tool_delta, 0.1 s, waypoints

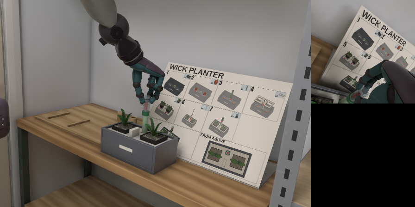R -10 231 892, 5 100 5, 79 -7 60, 11, tips 14 33 124, 23 58 125, 6 59 126, -10 43 56, -22 42 51. Base. Camera 410, 2 26 96, 100 -7 0

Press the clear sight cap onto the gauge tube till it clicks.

R500498511500500500489t503518493i498490496m500491496r500500500l501499501 B500500500
